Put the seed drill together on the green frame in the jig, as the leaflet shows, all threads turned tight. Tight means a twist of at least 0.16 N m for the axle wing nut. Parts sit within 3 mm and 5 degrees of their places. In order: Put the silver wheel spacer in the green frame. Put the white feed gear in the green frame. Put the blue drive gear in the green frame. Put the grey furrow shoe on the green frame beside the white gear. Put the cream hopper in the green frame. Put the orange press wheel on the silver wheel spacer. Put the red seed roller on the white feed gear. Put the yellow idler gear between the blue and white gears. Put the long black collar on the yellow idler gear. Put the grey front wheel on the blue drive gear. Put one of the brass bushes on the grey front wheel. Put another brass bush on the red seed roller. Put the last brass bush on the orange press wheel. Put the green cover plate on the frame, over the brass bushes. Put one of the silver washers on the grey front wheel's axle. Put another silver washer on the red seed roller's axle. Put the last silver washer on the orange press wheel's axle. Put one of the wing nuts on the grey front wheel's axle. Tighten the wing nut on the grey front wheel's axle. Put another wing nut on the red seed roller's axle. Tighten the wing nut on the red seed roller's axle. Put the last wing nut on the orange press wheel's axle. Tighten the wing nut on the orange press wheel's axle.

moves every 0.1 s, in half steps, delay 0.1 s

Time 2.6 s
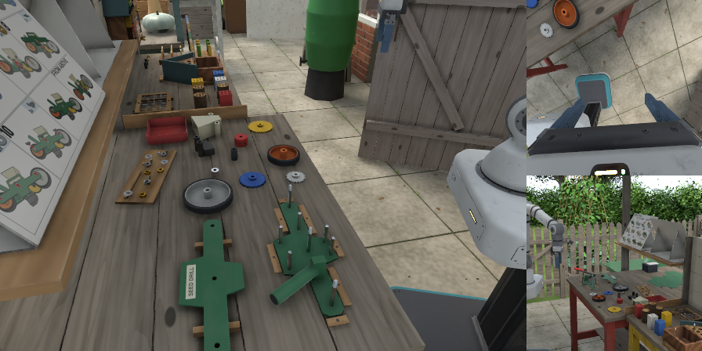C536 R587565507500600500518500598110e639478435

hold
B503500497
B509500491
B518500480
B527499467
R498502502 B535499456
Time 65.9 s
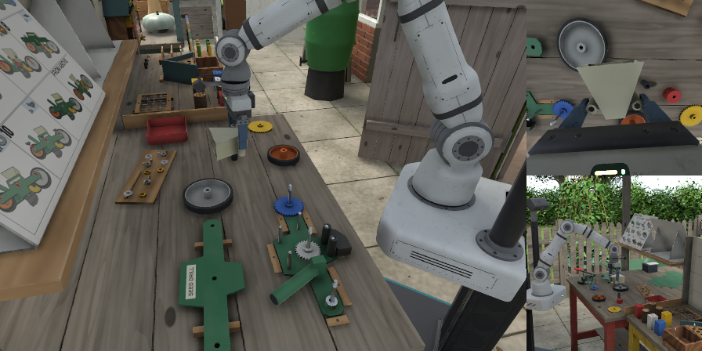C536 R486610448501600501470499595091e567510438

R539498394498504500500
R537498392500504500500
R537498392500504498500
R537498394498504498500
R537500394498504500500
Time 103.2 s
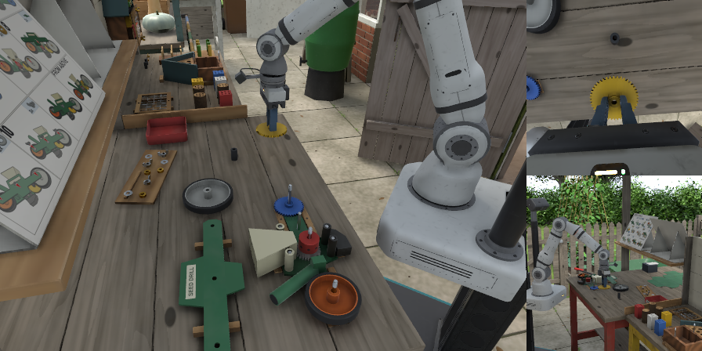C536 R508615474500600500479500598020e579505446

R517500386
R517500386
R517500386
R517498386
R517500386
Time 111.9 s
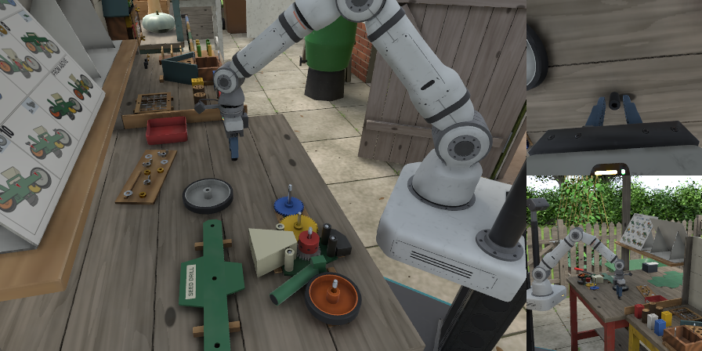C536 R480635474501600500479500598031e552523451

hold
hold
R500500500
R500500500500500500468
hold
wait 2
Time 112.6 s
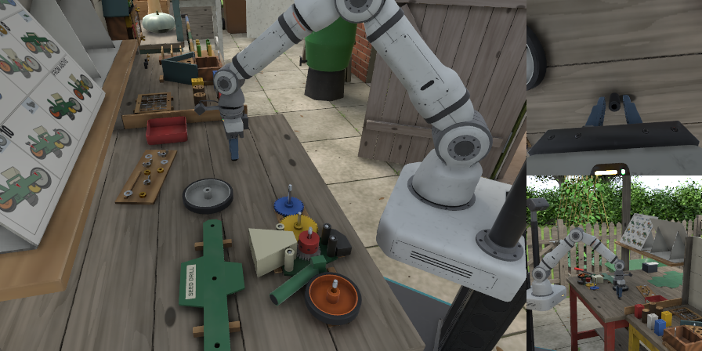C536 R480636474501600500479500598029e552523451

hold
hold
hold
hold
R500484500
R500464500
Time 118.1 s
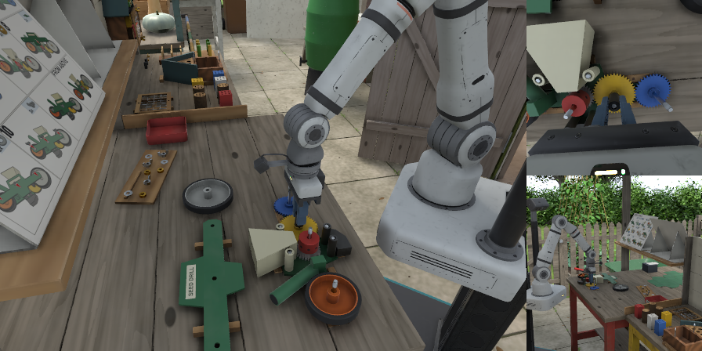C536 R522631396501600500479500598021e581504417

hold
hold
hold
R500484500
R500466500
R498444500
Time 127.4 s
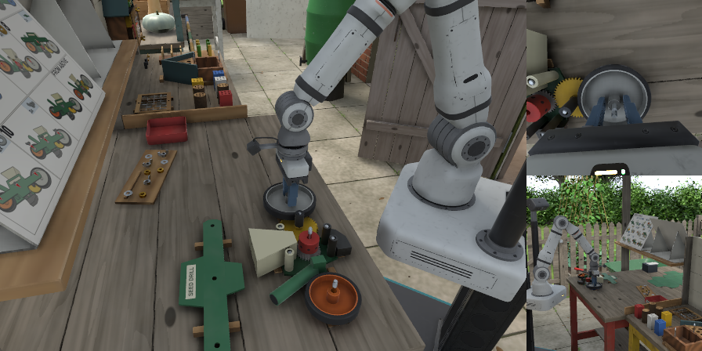C536 R518632415501600500480500598032e578504424

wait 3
R500482502
R500464502
R500442500
R498434500500500500503
R483444508
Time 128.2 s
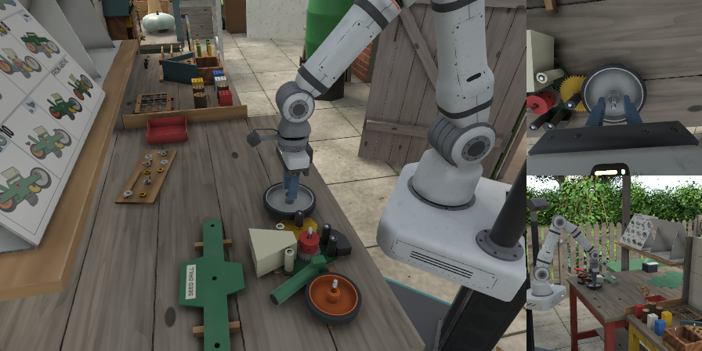C536 R518625416501600500480500598032e583502425

R465462517
R435484530500500502500
R414496540
R401500547499500504500
R398500550
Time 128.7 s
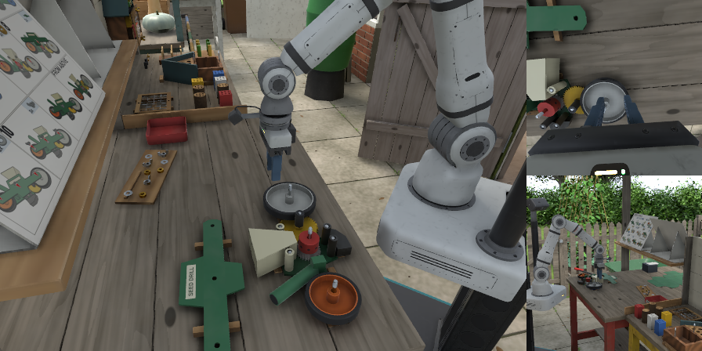C536 R505616421500600500479500598035e580503427

R396500550499500504500
R396502550501500504500
R396500550501500506500
R396500550
R398500550499500504500
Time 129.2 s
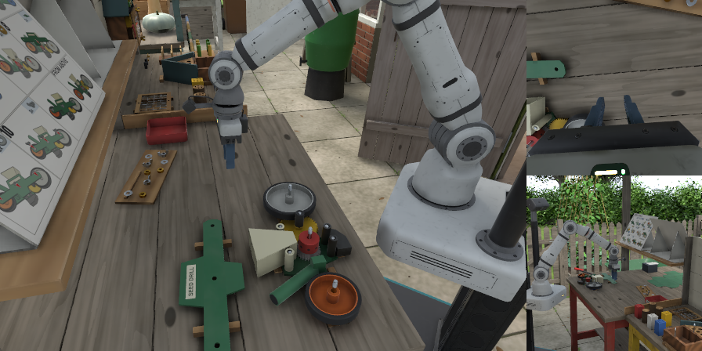C536 R477617434497600499480500598035e561513432

R396502550499500506500
R398500548
R398498548501500504500
R396502548499500504500
R398506548499500506500
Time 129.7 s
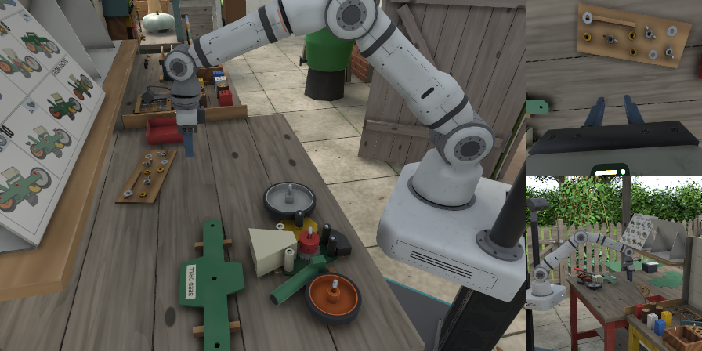C536 R449617447494600499479500598035e542531438

R414526538
R436546526501500504500
R462552514
R483542506
R494528499
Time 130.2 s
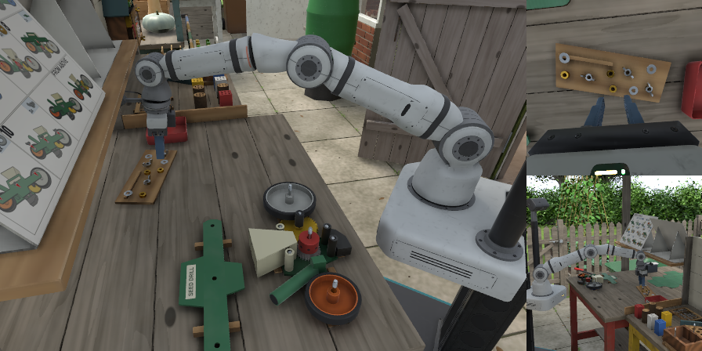C536 R430625456492600498479500598035e526557443

R498518498
hold
hold
hold
hold
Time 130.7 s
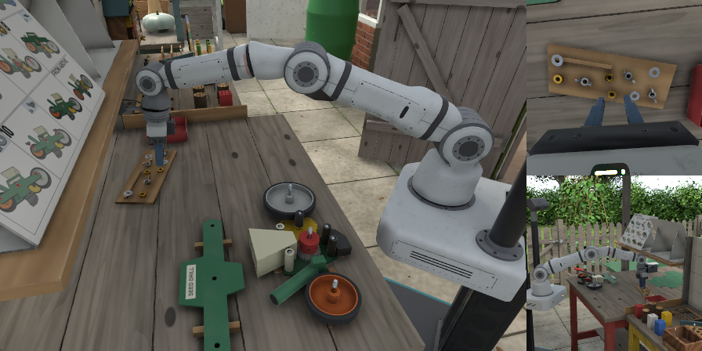C536 R429630456491600498479500598035e525559443

hold
R497512496500500500491
R497524495
R496532493
R497528495
R498522498
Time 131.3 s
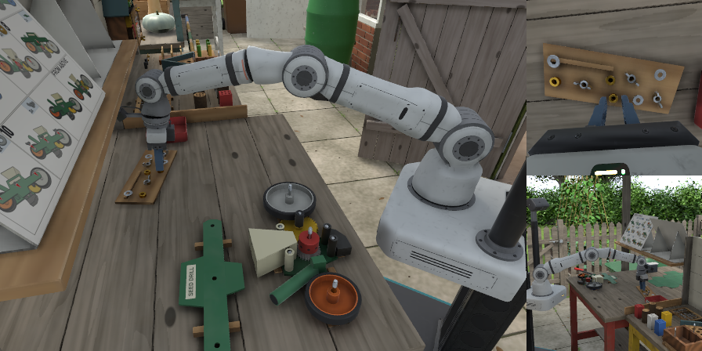C536 R428635455491600498479500598026e525561443

R498514500
hold
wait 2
R500500500500500500474
hold
hold
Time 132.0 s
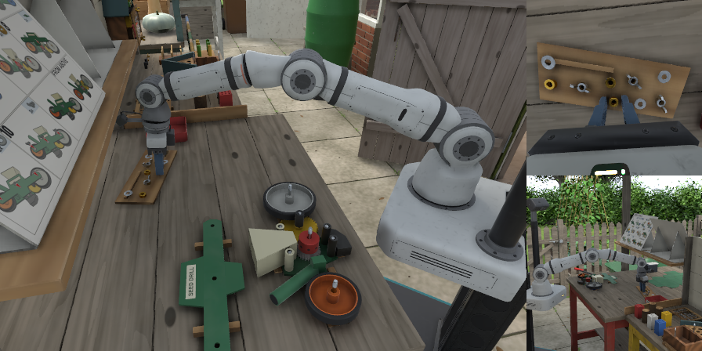C536 R428637455491600498479500598025e524563443

hold
hold
hold
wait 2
R504482499
R508464500
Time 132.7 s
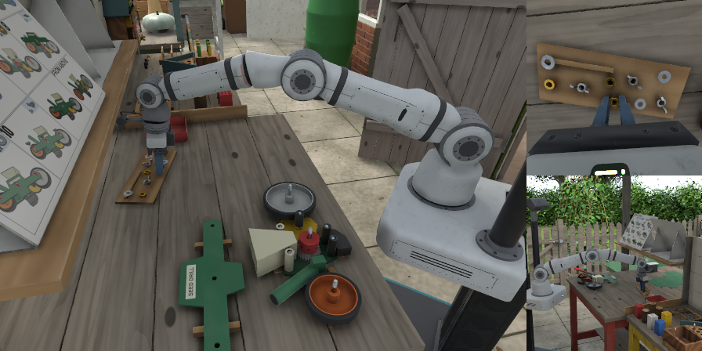C536 R428637455491600498479500598016e524563443

R517436503
R531418502
R554416493
R575432478
R590460463
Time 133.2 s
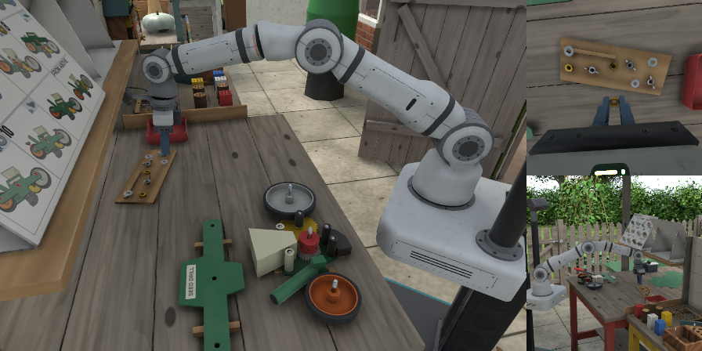C536 R437619454490600498479500598016e531547442

R597484453
R600496451
R602498450
R602498450
R602498448
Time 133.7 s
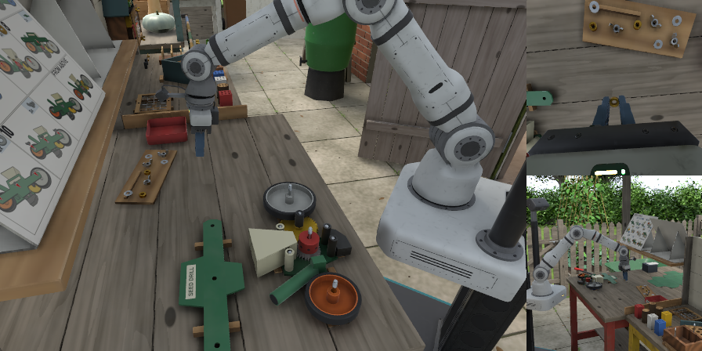C536 R463616442490599498479499598016e551521436

R600498451
R600498451
R600498451
R602498448
R602498450
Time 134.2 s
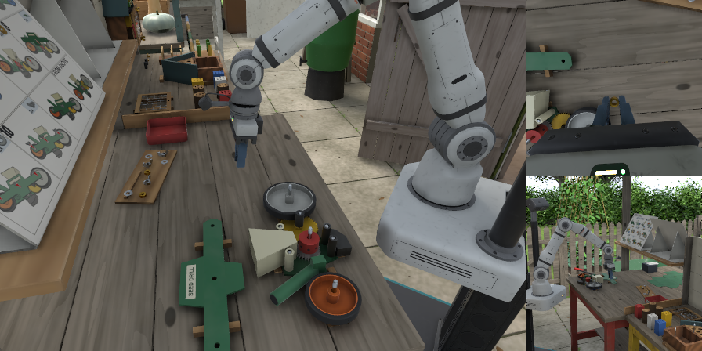C536 R489615429490600499479499598016e571507430

R598498451
R591498455
R580500461
R557508472
R537514480
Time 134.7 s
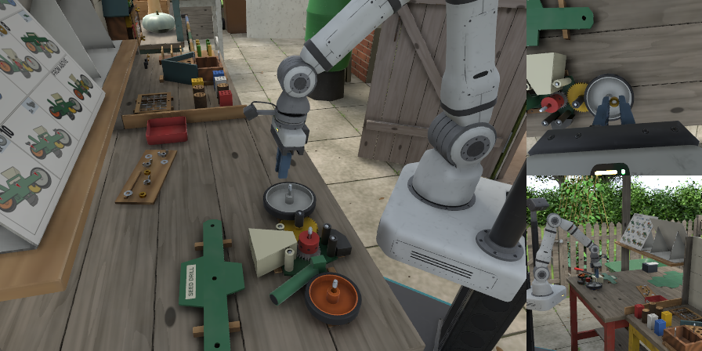C536 R514615417490600499479499598016e591499427

R518516490
R507512496
R502508500
hold
hold
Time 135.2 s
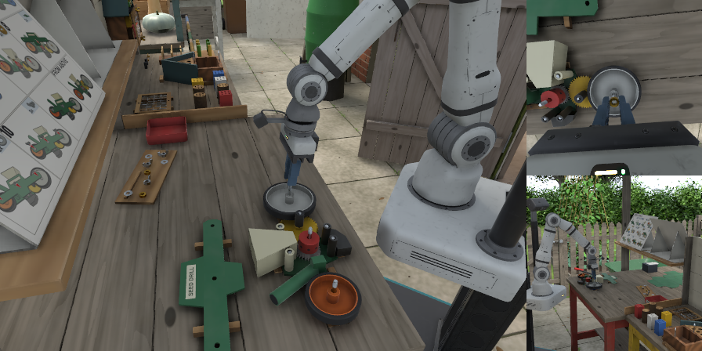C536 R517618415491600498479500598016e592499426

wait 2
R498506500
R498512500
R498516500
R500514500
R500512500
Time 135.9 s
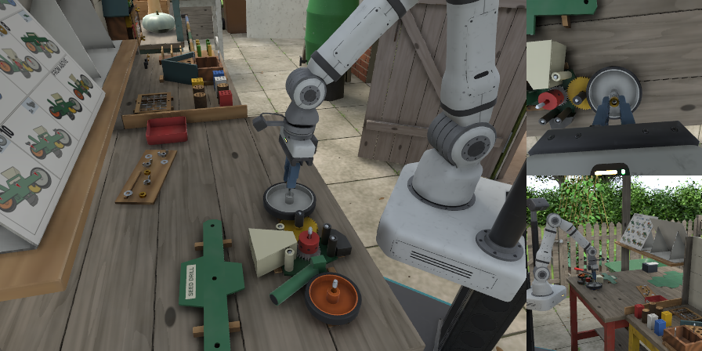C536 R517621415491600498479500598016e591500426

R500514500
hold
hold
hold
R500508500
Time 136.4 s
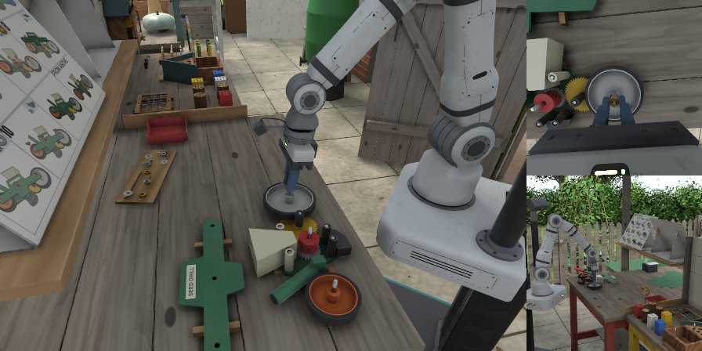C536 R517623415491600498479500598016e589500426

R500516500
R500518500
R500516500
R500512500
R500508500
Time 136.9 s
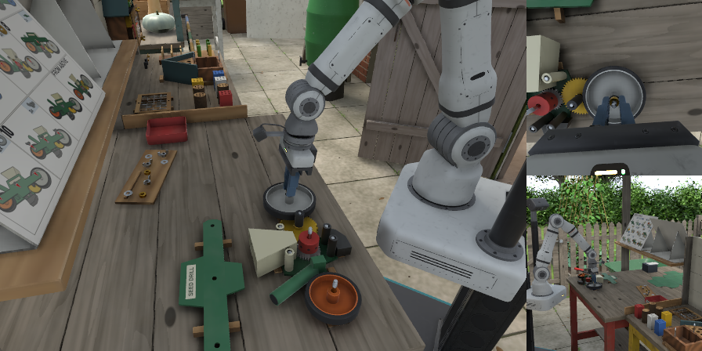C536 R517627415491600498479500598016e586501425

R500504500
hold
hold
R500500500500500500511
hold
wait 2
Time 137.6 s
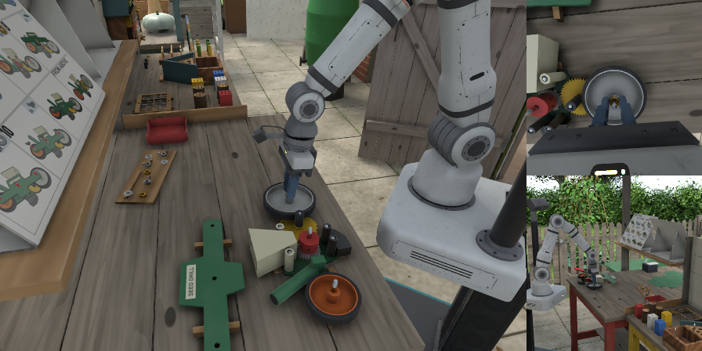C536 R517627415491600498479500598023e586501425

hold
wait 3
R500484500
R498466500
R494450501
R484448503500500500506
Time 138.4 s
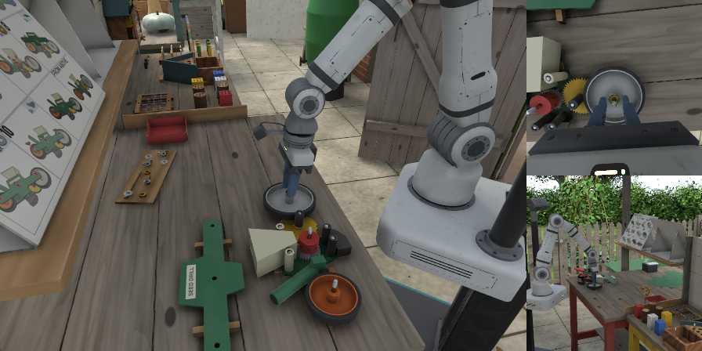C536 R517624415491600498479500598027e588500426

R457466507500500502500
R429486511499500504500
R405500514499500504500
R391500514499500506500
R385500516500500508500
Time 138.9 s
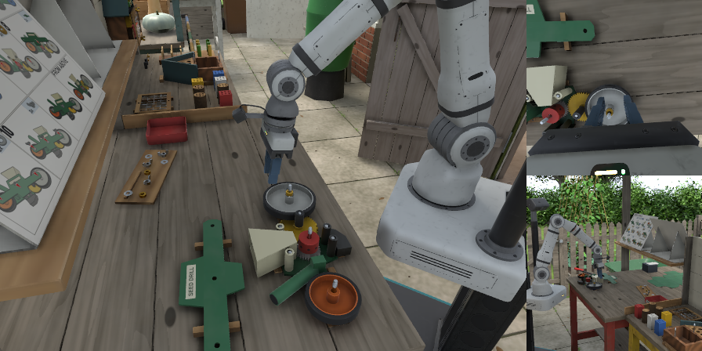C536 R503617417489599498479500598033e583502426

R385500518500500508500
R387500517498500509500
R385500516498500509500
R385500516499500506500
R385500516499500506500
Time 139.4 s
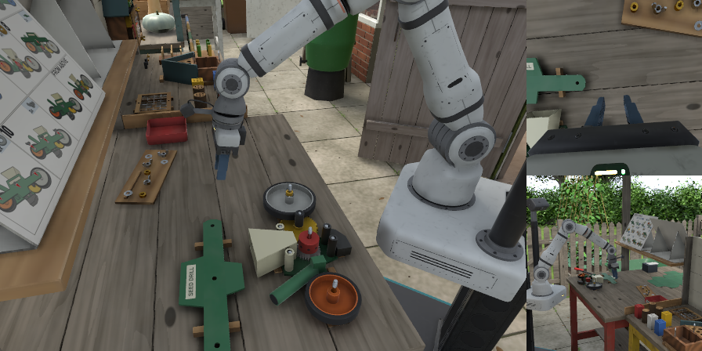C536 R472617421482598496479500598033e563512427

R387500517498500509500
R387500517498500509500
R387502515500500508500
R389508515500500508500
R406528511499500506500
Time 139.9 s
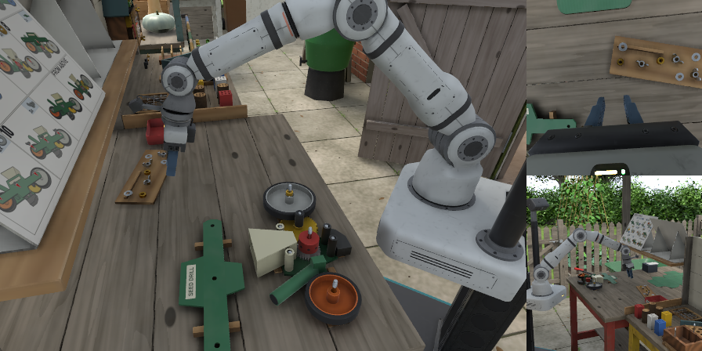C536 R442617425477597495479500598033e543529429

R427548505499500504500
R455552499499500504500
R477544497
R491526498
R496516499
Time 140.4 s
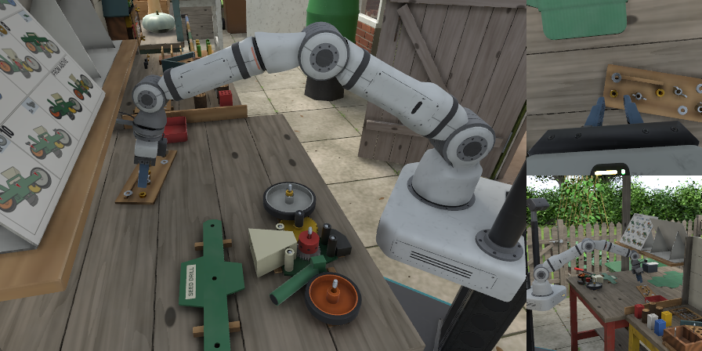C536 R425627427474596494479500598033e530547430

R498508498
R500502500
hold
hold
hold
R498512498500500500492
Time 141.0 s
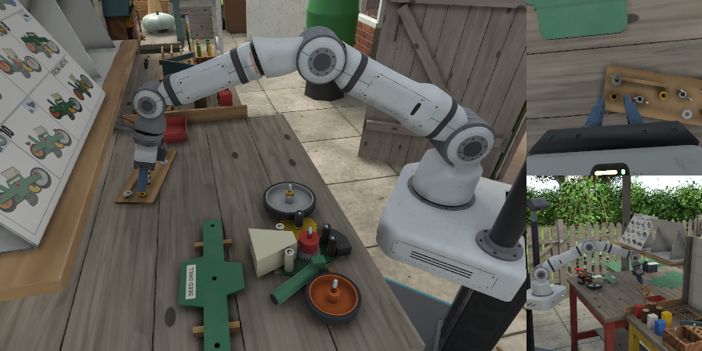C536 R424630427473596494479500598033e529549430

R495524497
R493532497
R492528500
R494520499
R496514499
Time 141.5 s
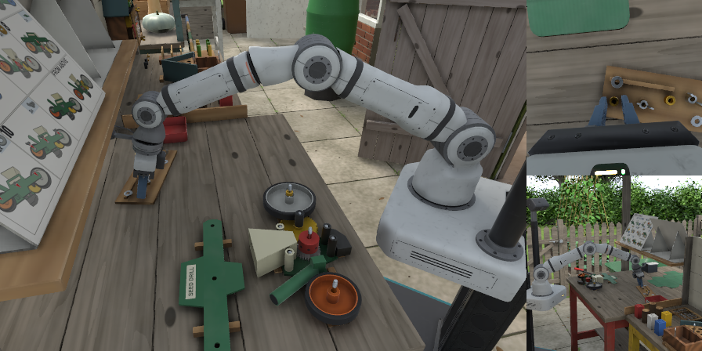C536 R423636426474596494479500598025e528552429

hold
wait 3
R500502500500500500474
hold
hold
hold
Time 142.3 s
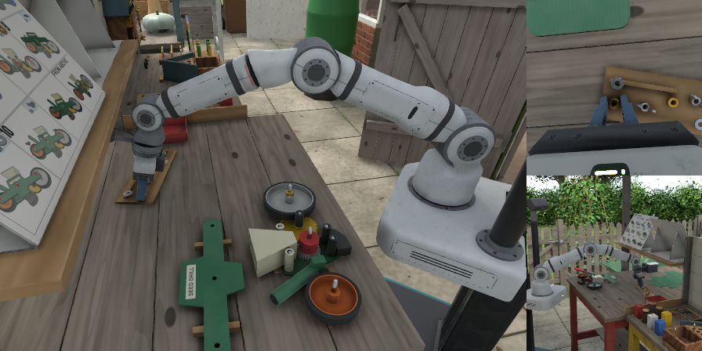C536 R422637426473596494479500598019e527554429

hold
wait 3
R502486502
R509464502
R519432502
R531414502
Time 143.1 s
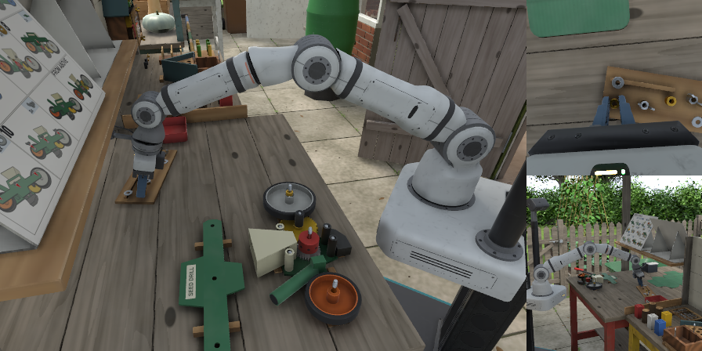C536 R423634426474596494479500598016e528551429

R553416491
R577434476
R592460461
R598484451
R601498446
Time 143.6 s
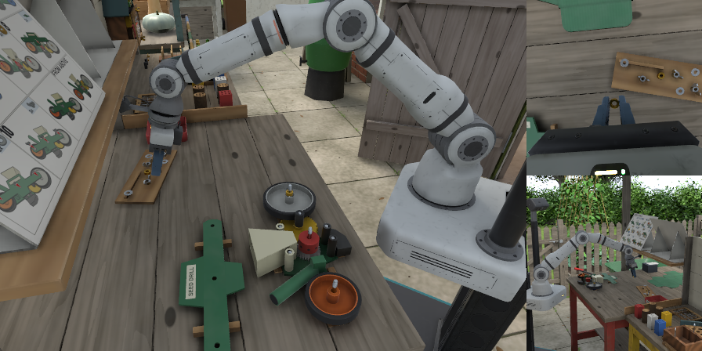C536 R439616422473596495479500598016e543530428

R601498446
R602498448
R602498448
R601498446
R601498446
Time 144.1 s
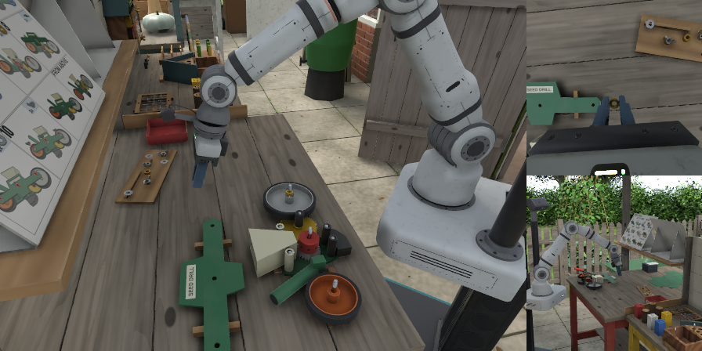C536 R466616408473596495479500598016e562513422

R601498446
R601498446
R601498446
R601498446
R601498446
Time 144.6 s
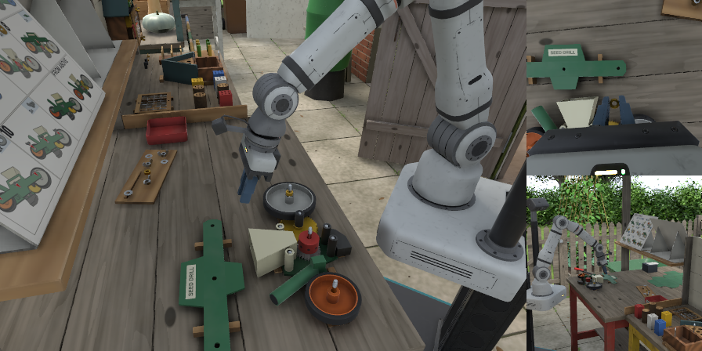C536 R493615394473596495479499598016e581503419

R600498449
R592500452
R581500457
R561506467
R541514479
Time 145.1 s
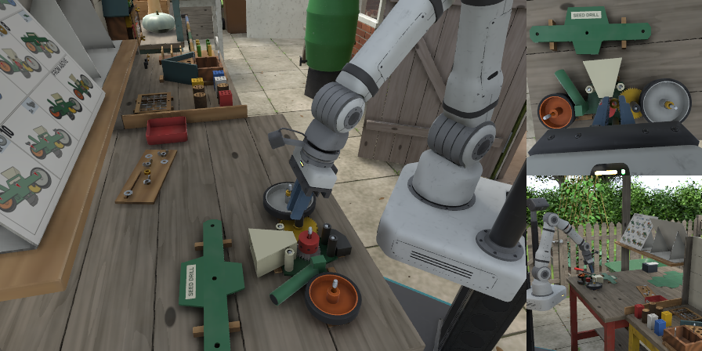C536 R518615381473596495479499598016e597499418

R520518490
R507514494
hold
hold
hold
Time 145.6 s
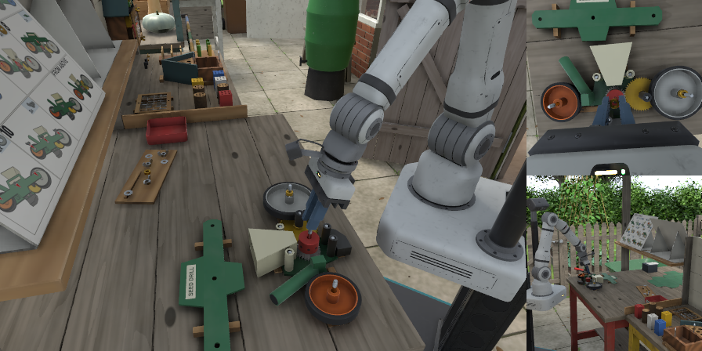C536 R524618378473596495479500598016e598498418

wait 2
R500508502
R500514502
R500516502
R500514502
R500512500
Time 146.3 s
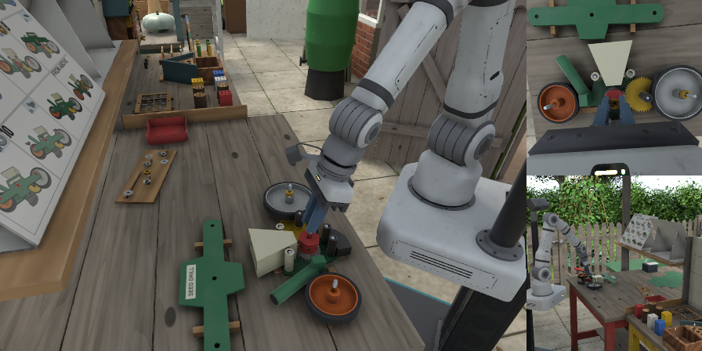C536 R524620379473596495479499598016e597499417

R500512500
hold
hold
hold
R500508500
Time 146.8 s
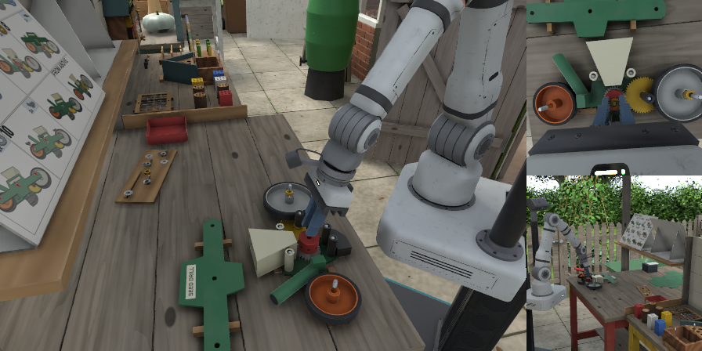C536 R524623379473596495479500598016e595499416

R500516500
R500518500
R500516500
R500512500
R500508500
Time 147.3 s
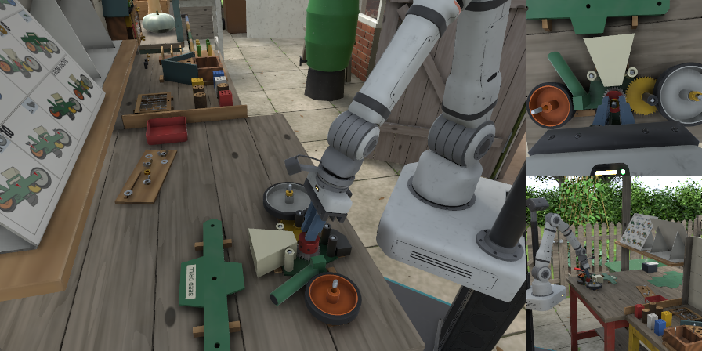C536 R524627379473596495479500598016e593500414

R500504500
hold
hold
R500500500500500500511
hold
hold
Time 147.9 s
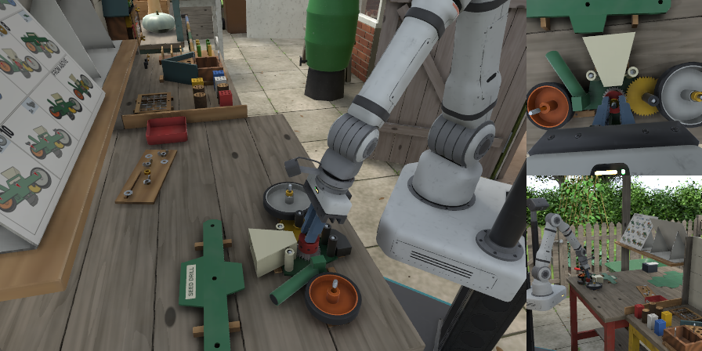C536 R524627379473596495479500598019e592500414

hold
hold
hold
R500484500
R500466500
R497452505
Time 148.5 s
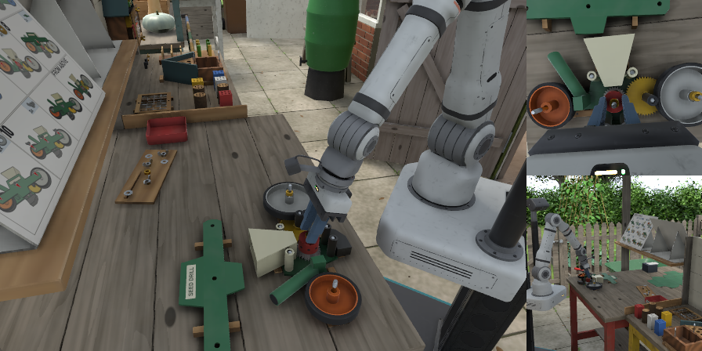C536 R524625379473596495479500598027e593500414

R488450511500502500506
R464466526
R443486542500500500500
R424498557
R413500565
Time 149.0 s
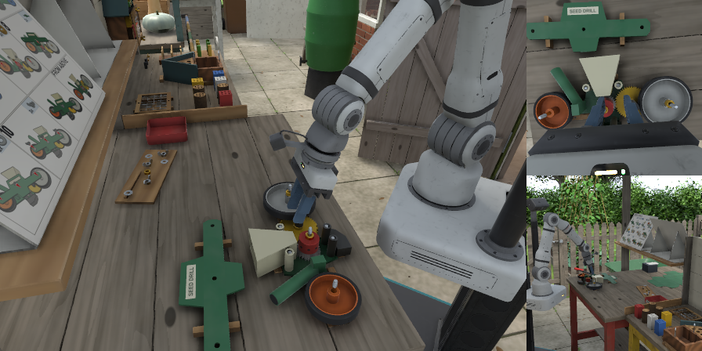C536 R515617385473596495480500598033e595499419

R410500570
R408500570
R408500570
R410500570
R410500570
